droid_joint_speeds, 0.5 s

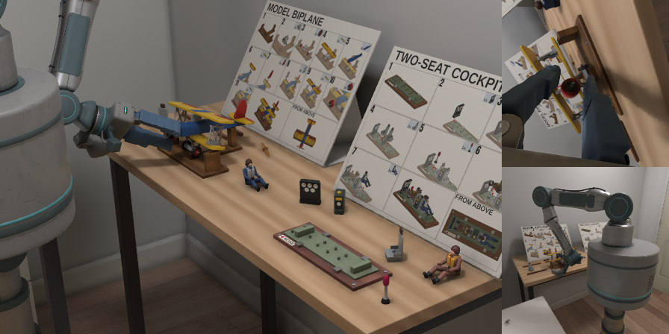R joints -20 78 134 -136 86 151, 451 -30 57, 77 -46 -44, 0 69 -72, 41. Torso joints 337. Base. Camera -704 -1334 726, 68 62 -39, 66 -75 -4

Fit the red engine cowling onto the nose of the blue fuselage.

[0.03, 0.00, 0.01, -0.03, 0.03, 0.01, 0.59, 0.000, 0.000, 0.000, 0.000]
